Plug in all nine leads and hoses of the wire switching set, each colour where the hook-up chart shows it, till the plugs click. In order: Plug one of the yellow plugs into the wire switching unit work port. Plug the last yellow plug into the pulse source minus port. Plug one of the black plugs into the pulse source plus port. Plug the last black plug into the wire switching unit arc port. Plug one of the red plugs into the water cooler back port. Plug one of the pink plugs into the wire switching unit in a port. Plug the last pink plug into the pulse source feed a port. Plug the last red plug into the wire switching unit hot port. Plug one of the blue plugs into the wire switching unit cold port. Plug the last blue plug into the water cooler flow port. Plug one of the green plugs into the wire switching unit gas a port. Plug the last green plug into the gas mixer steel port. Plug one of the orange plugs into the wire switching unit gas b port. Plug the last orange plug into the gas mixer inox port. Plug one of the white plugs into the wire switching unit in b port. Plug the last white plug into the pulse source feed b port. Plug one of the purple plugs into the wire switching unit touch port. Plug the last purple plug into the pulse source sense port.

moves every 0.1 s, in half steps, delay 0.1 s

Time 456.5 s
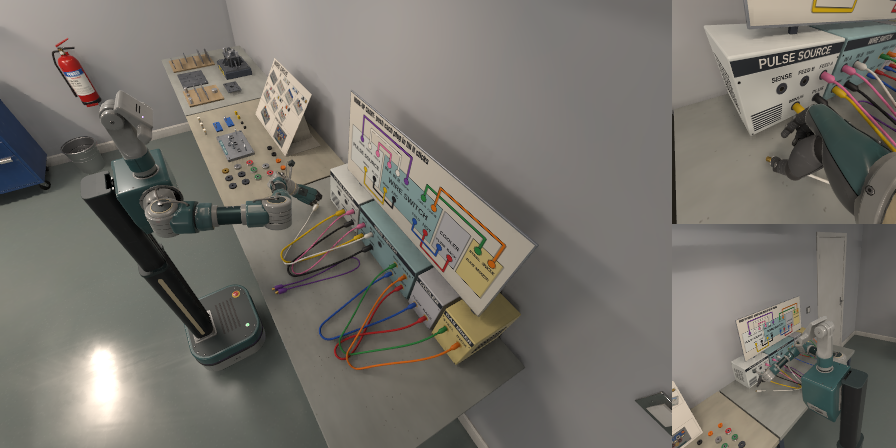C549 R473764517523584549592496462021t515522624i515572625m506543574r490540566l479539560e447693429

R498530499
R498512499e497518497
Re498514493
hold
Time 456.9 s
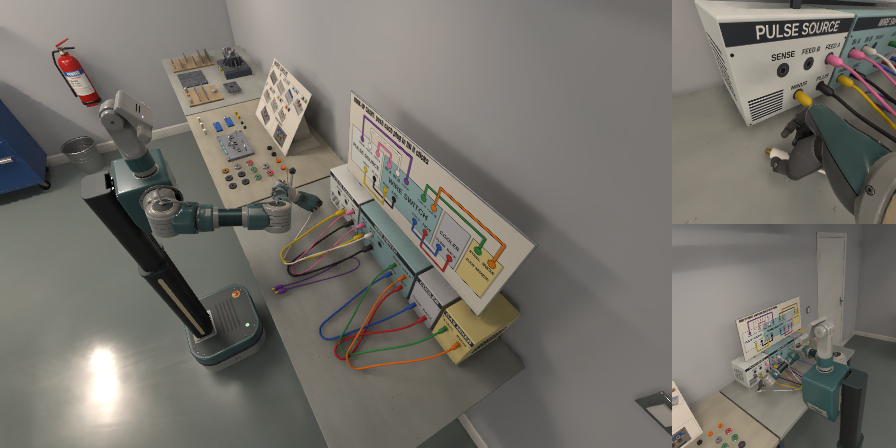C549 R473772517523584549592496462021t515522624i515572625m506543574r490540566l479539560e446699430

R497498501
hold
R497500501t501503500i500498500
R495508502500504500500t501504500i500497500
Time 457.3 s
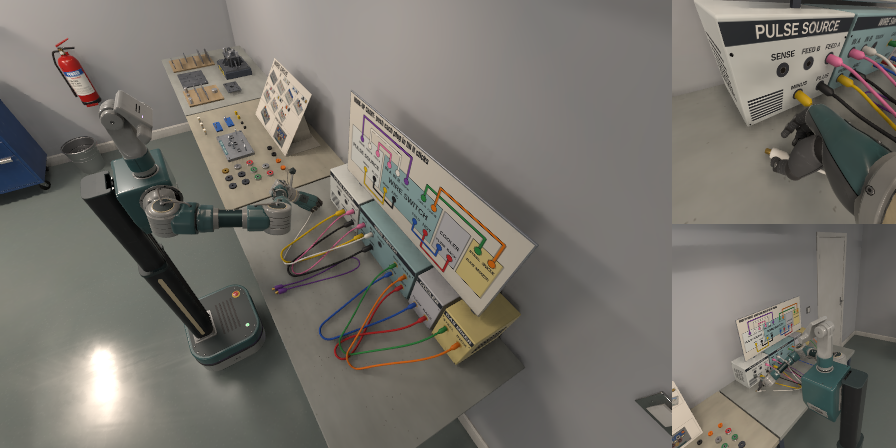C549 R473772517524584549592496462021t515522624i515572625m506543574r490540566l479539560e446700429

R492518505500506500500t501513497i501487497m500500498r500500498l500500498
R492528505t500501500i500499500m500500501r499500500l499500500e491528512
R495530502500502500500t501508498i501492498m500500499r500500499l500500499e490540498
R498528499t499494501i499504501m500500501r500500501l500500501
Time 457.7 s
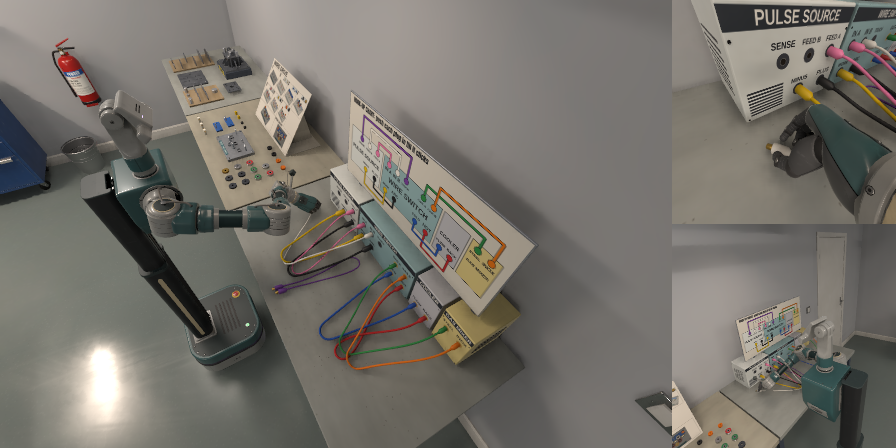C549 R473776518525584548591496459010t515529623i516566624m506543573r490540565l478539559e445703431

R498522499i499503501
R497512501
Rt500498501
hold
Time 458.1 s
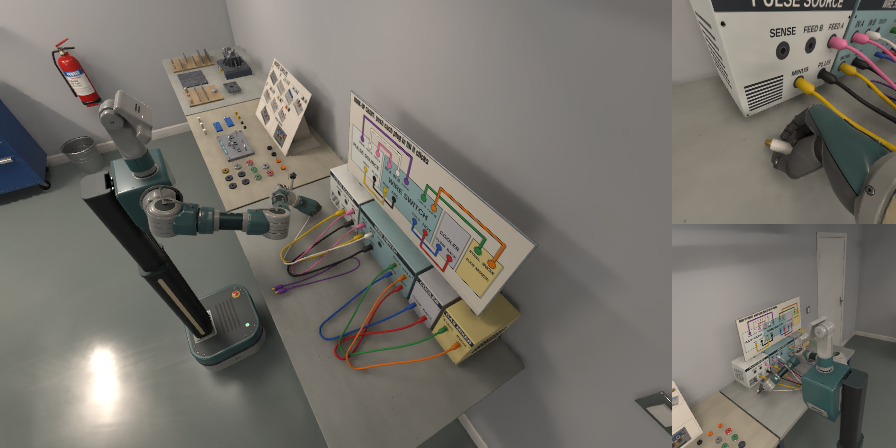C549 R473780518525584548591497459014t516527624i515568625m506543574r490540566l478539560e444708431

Rt499497501
R497504501t499500501i500497500
Rt499503500i500495500
Rt499504500i500495500
Rt499505500i500495500
Ri500495500
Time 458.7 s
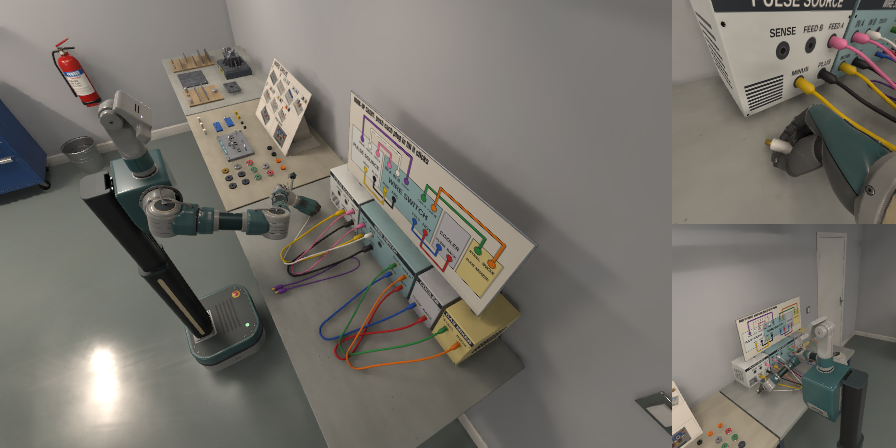C549 R473780518525584549591497459010t516529624i515565625m506543574r490540566l478539560e444708431

Rt499504500i501495500
Rt499508497i501491497
Rt501523491i504477490m500500498r500500498l501500498
Rt503537482i507466481m500500497r500500497
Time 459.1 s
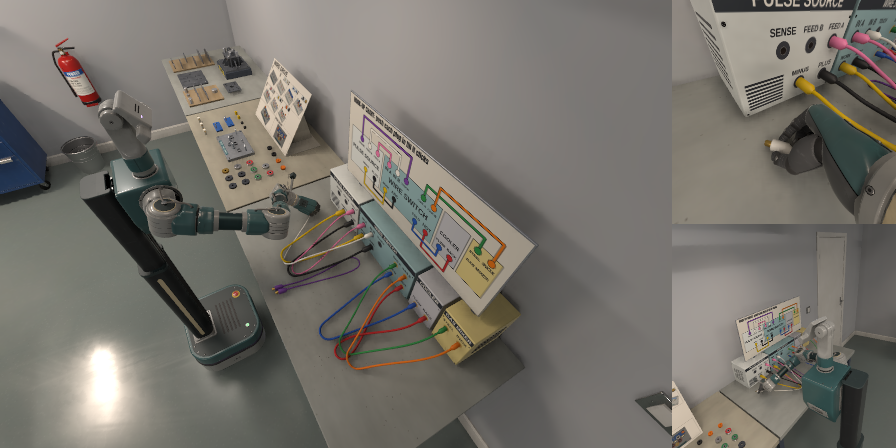C549 R473780518525584549591497459007t517530625i516561626m506543574r490540566l478539560e444708431

Rt504540480i508464480m500500497r500500497l501500497
Ri508464479m500500497r500500497
Rt503539480m500500497r500500497l501500497
Rm500500497r500500497
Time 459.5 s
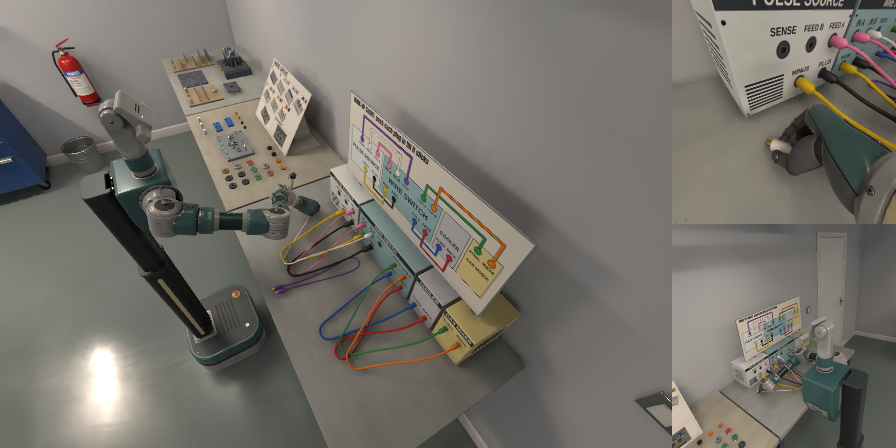C549 R473780518525584549591497459004t517532624i516560625m506543570r490540563l479539557e444708431

R498498499m500500497r500500497l500500498
R498494499m500500497r500501497l500500498
Rt502536483i507466482m500500497l500500498
Rt501529488i505473487m500500497r500501497l500501498
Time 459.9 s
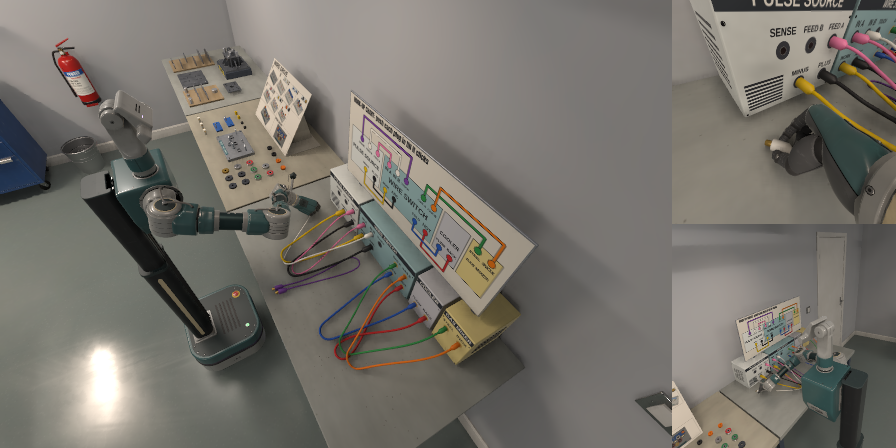C549 R473780518525584548591497459004t517532624i516560625m506544566r490540558l479539553e444708431

Rt501521492i504480492m500500497l500501498
Rt501518494i503483494m500501498r500501498
Rl500501499
R497494501i501482493m500501499r499502500
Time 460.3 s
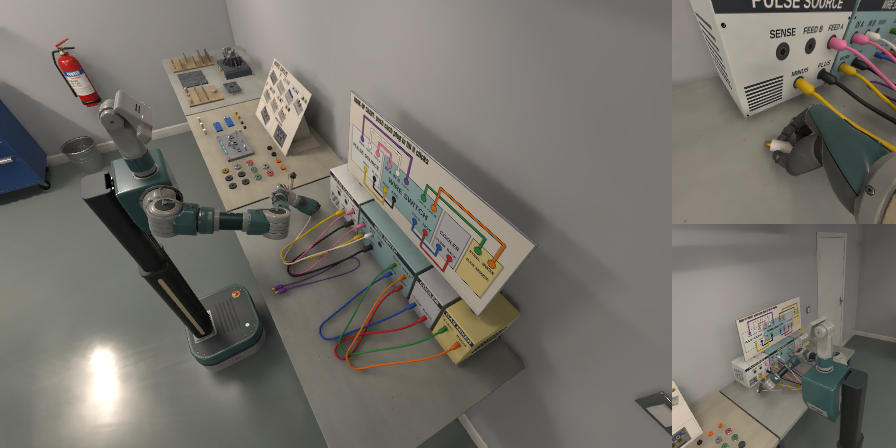C549 R473780518525584548591497459005t516532624i517561626m507544563r490541556l479540551e444708431

R497476501
R498454499501504498500
R502426494498508493500e510464497
R507408488497512486500e511452498
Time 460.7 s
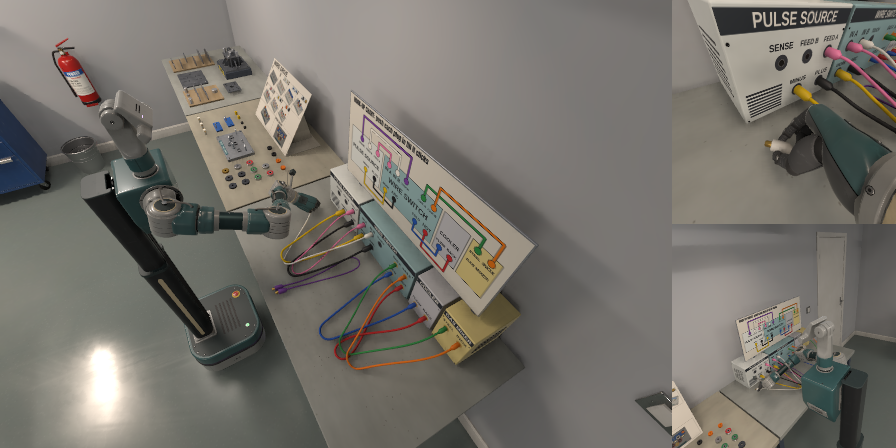C549 R473773518526584548590496457006t515532624i516561625m507545562r490543556l478541551e445706430

R516406470493516480500t503521493i503480492l500501500e511454494
R524416449488522476500t504525491i504476490e509458493
R528432433489530485500t504529488i504473487
R528450427494536498500t504532486i506469485
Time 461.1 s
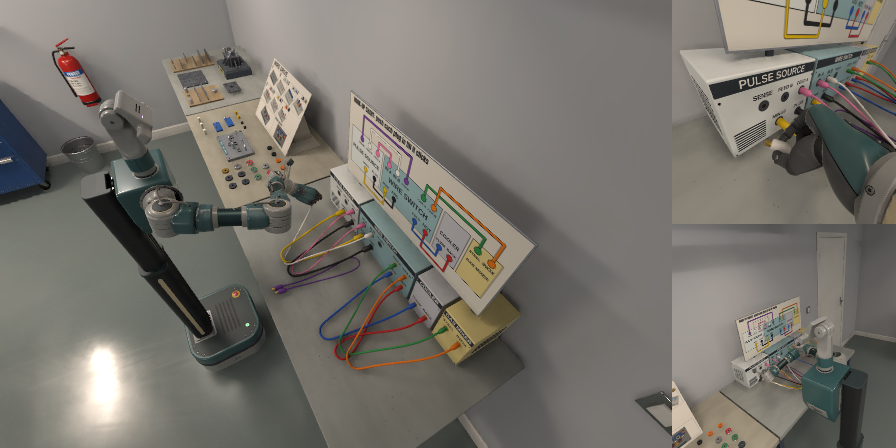C549 R478754509544581538582481447005t517532624i515561625m507545562r490543556l478542551e447696428

R524468432503538508500t504535483i507466482
R519482445510538512500t505539480i507463478e503498475
R522494459514538514500t504536482i507465481e501500485
R533500470516538515500t503528488i505472487r500501499l500500499
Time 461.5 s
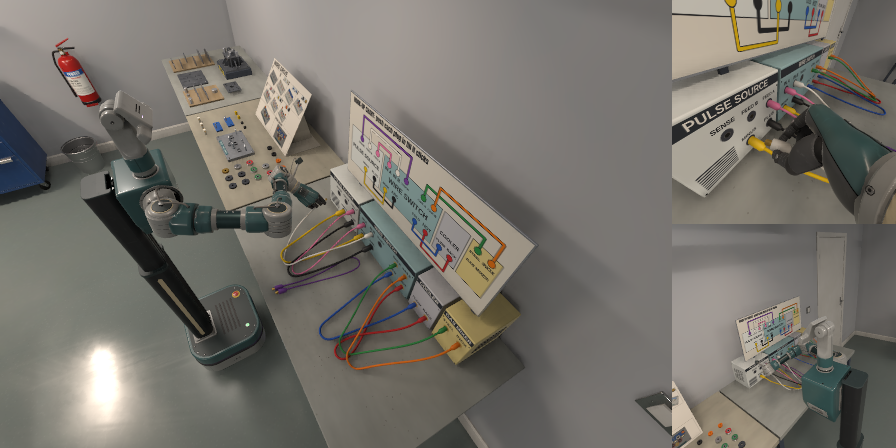C549 R483748496548583529566488425005t517533624i516560625m507545562r490543556l478542551e448694422

R556510489513532511500t502520493i504480492m500501499r500501498l500501499
R573518506510524508500t501517494i503482493r500501499
R564516518505514504500t501522492i503478491m500501500l501500500
R544508519502506501500t502526489i503474488m500500501r500500501l501499501
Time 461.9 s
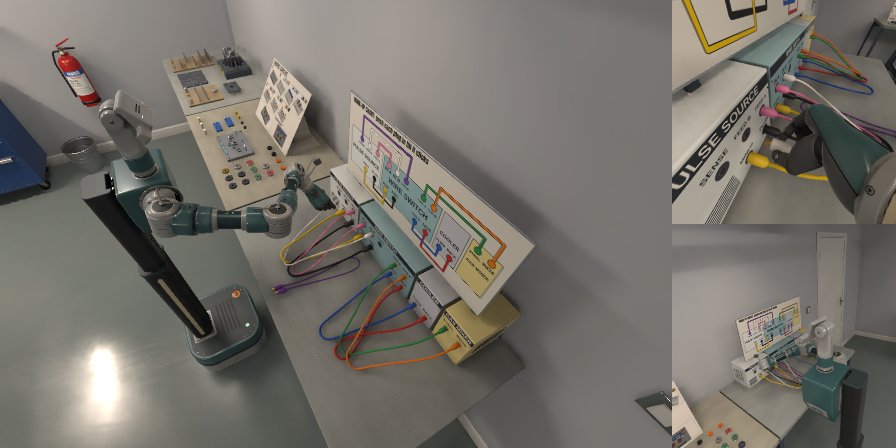C549 R496751494547584526549500413006t517532624i516561625m507546561r490544555l477543550e448696424

R521500512t503530487i505471486
R506498507t503523491i502477490
Rt503518494i501482493r500500499
R499498502
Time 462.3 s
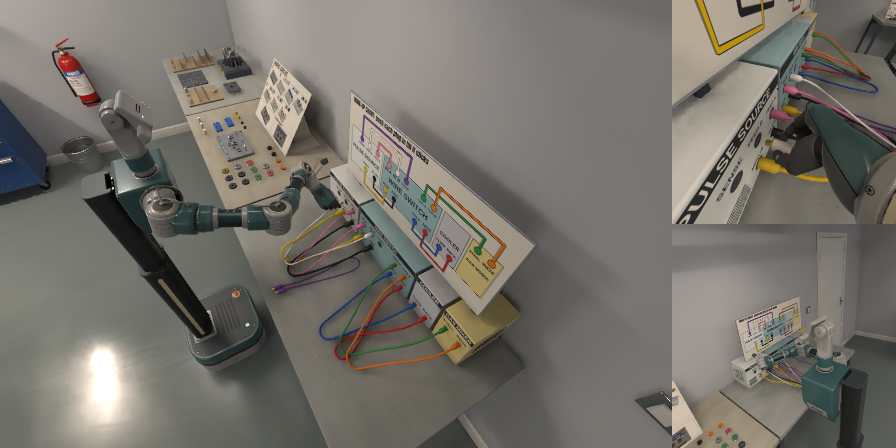C549 R500752496547584526548500412006t516532624i515561625m507546562r490544556l478542551e447697428

hold
hold
hold
R499500502
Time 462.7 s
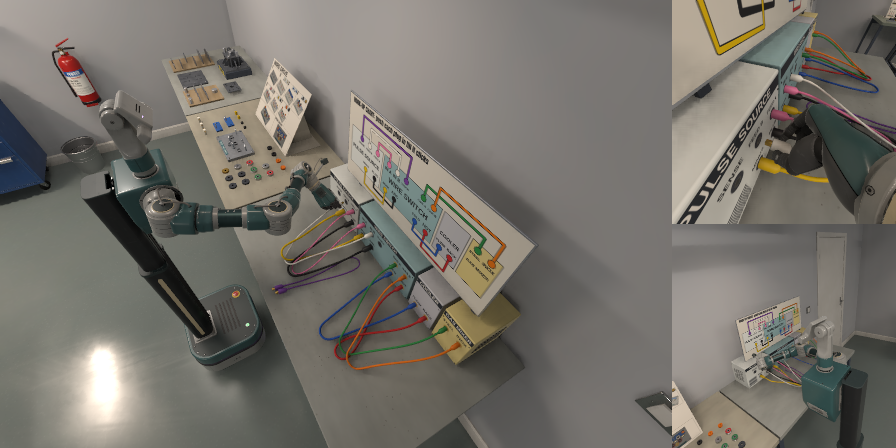C549 R501752496547584526548500412006t516532624i516561625m507546562r490544555l478542551e447697428

R503500503
R507502505
R508502507
R508502507e499496515
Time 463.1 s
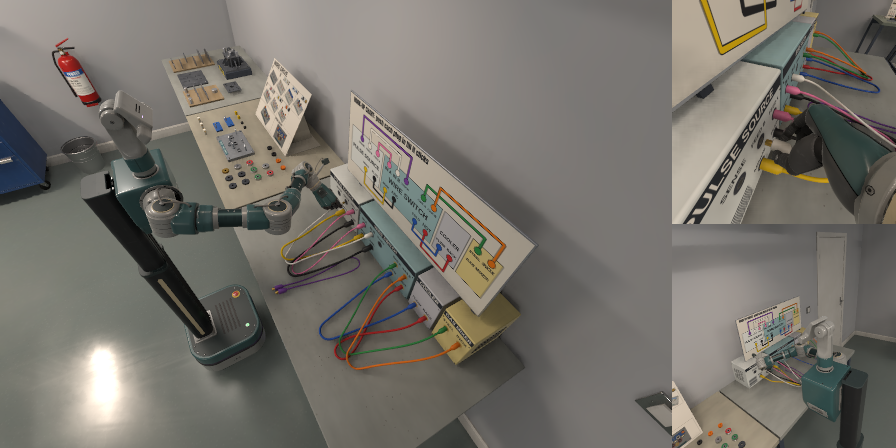C549 R502753497547584526548500412006t516532624i516561625m507546562r490544555l478542551e447698429

R506500507
R507498505t503520493i503480492r500500501
R506500507499502502500t503518494i503482493
R507498509496506505500
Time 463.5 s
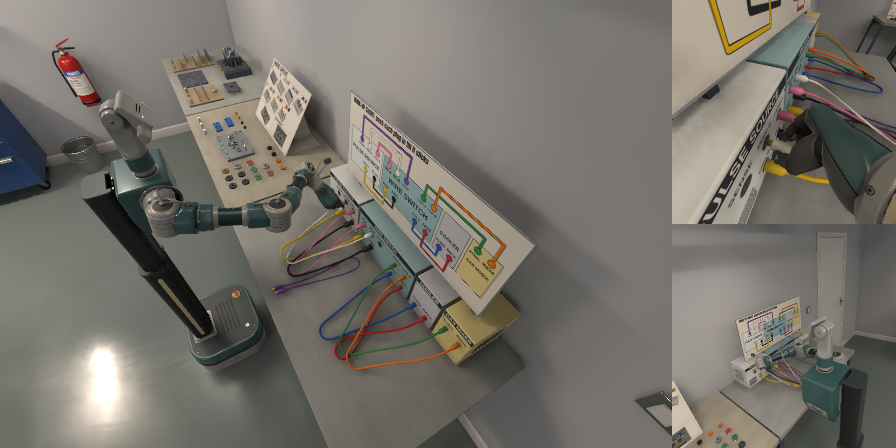C549 R504753498547584526548500412006t516532624i515561625m507546562r490543556l478542551e447697431

R507494509495510509500t504522492i504478491
R505494508497508507500t505526490i505474489
Rt506530487i506471486
R502498501500500500500t506533484i507467483
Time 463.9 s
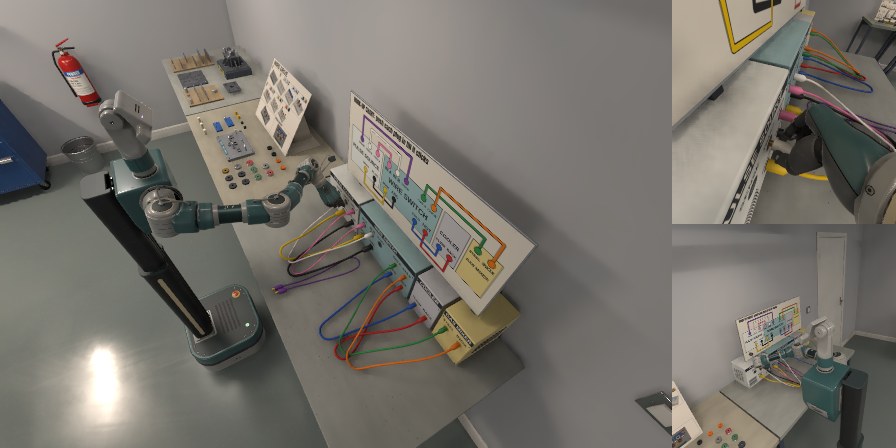C549 R505753499544587521543500410006t516533624i515561625m507546562r490543556l478542551e445697436

Rt507536482i508464480
Rt507538481i508463479
R505496504498506499500r500500499
R510496508497512501500
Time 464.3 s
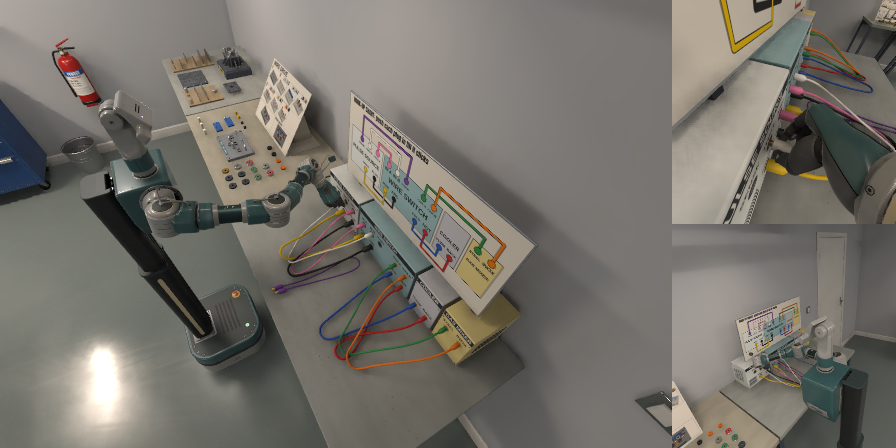C549 R505753499544587521543500410005t516533624i515561625m507546562r490543556l478542551e445697436

R511498511499512502500
R513498511500508500500
R515498512501506498500
R515498512501506498500
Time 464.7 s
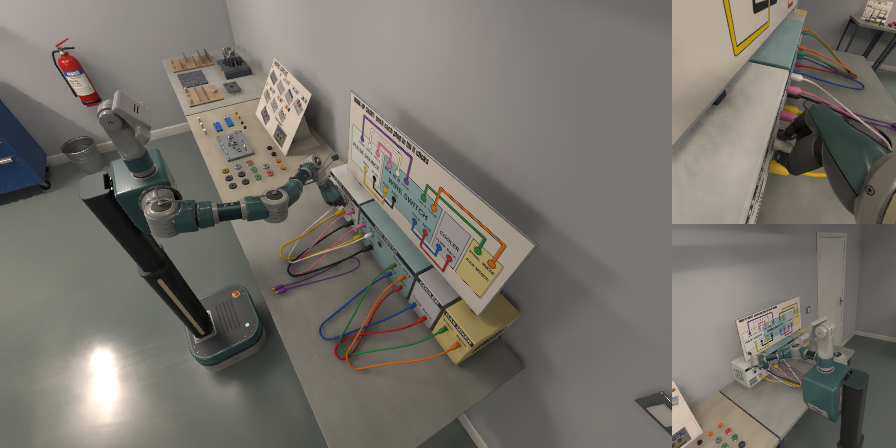C549 R507752500544588517536500407005t513534624i515561625m507546562r490543556l478542551e444697441

R513500511t507537481i508462478
hold
hold
hold
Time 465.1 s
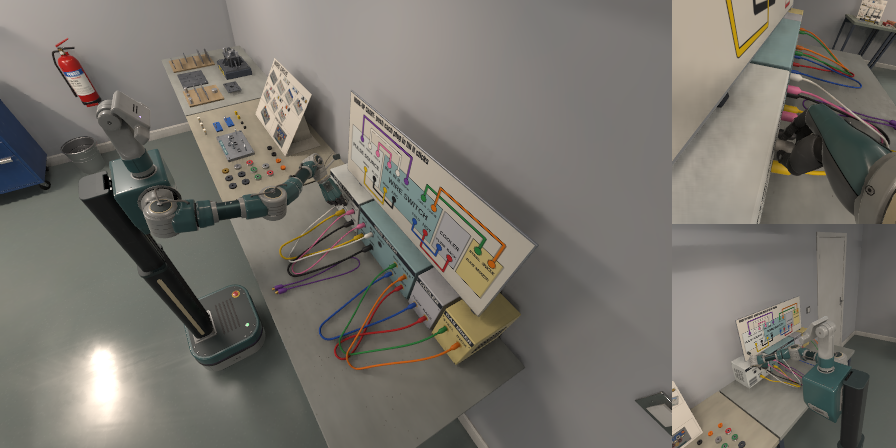C549 R507752500545588516533500406004t510535623i515562625m507546562r490543556l478542551e442697445

hold
R501500503t505521492i504476491
R494500498t501502500i501497500
R493500497t500499500i500501500
Rt500499500i500501500
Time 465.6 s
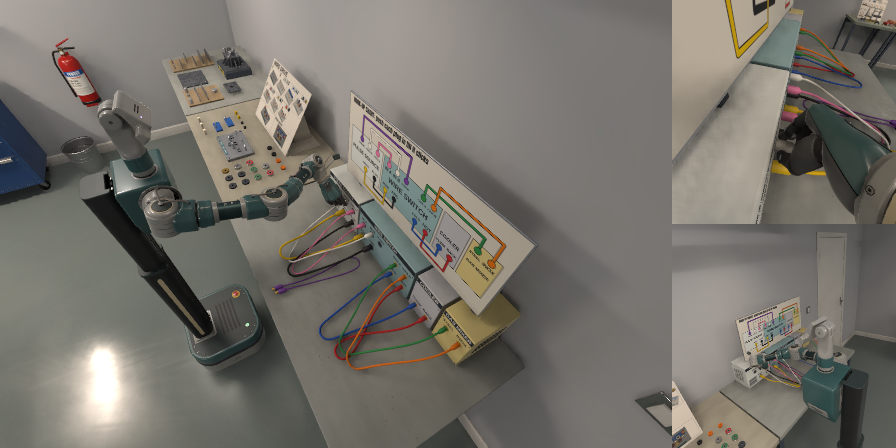C549 R507752500545588516534500406005t510535623i515563626m507546562r490543556l478542551e443697443

Rt500499499i500501499
R492496499t500498500i500502500
R486482492t502490500i500507499m500500502r500499502l500499501
R474464484t503494501i500504500m500497504
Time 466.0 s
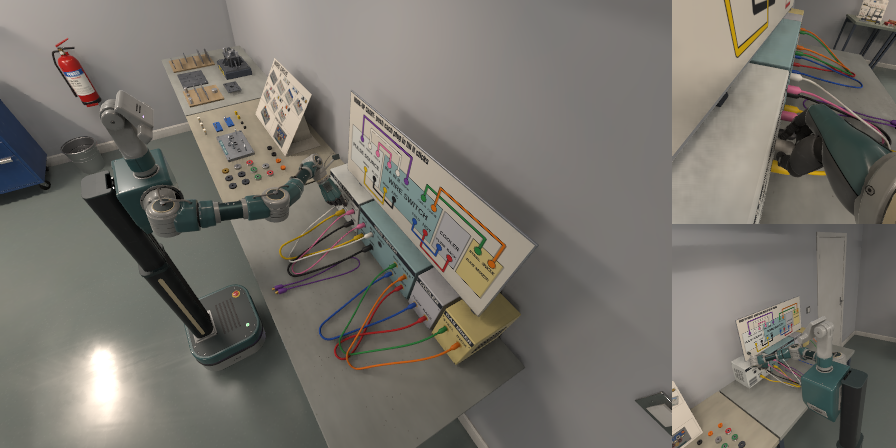C549 R507752500545588516534500406008t509532623i515566626m507546562r490543556l478542551e444697442

R458454465504492501500t504492501i500505500m500498507r500498506l501498505e522474436
R446452451505480504500i500502500m500498508r500499503l501499504e525468400
R446458441507468509500t502497501i500501500m500500506r500499507
R448470439510458512500m500501504r500499505l501499503
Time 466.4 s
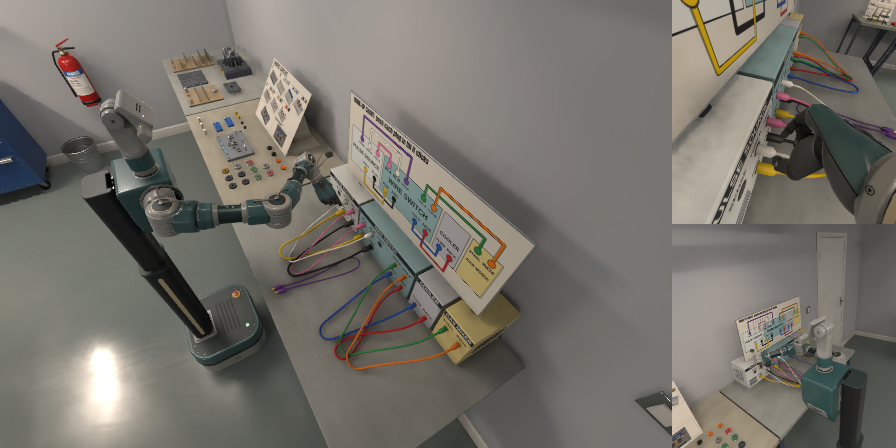C549 R499744494543588521540502409019t513523624i515572625m507543569r490541561l479540555e448692428

R452478441509452514500m500500502
R453484444508450514500t501500500m500500502l500499502
R455486444508450514500r500500501l500500502e480484383
R455488444505452515500
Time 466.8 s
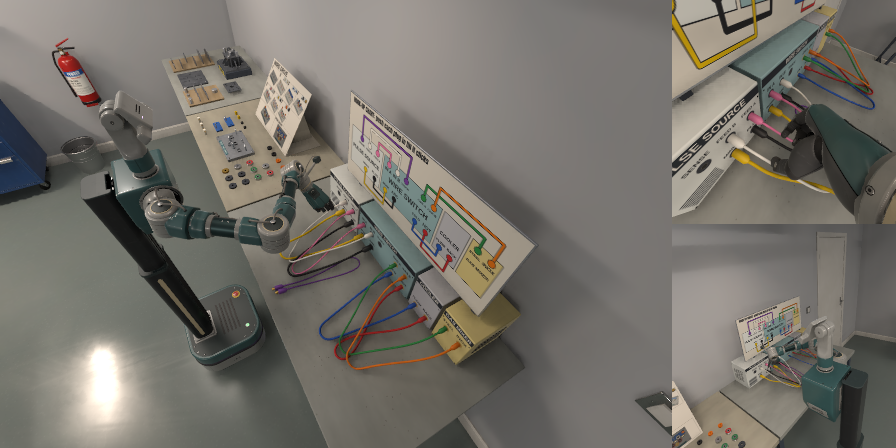C549 R488739482525589538567513427020t514522625i515572625m507543574r490540565l479539558e448690401

R459490446503452514500
R461492446503450514500
R463492445502450511500
R464492443502450511500
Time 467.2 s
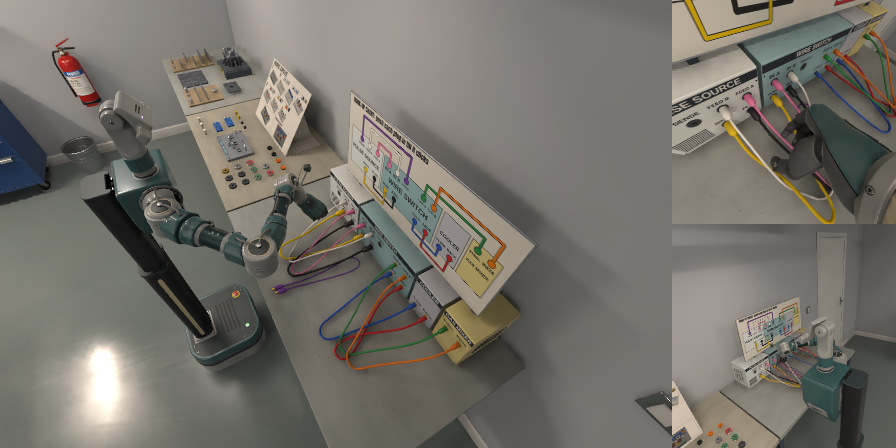C549 R479737470501589546587522455020t515522624i515572625m507543574r490540566l479539559e441687378

R463494445500450511500
R463494445499450508500
R464496448500450506500
R465498446500448506500
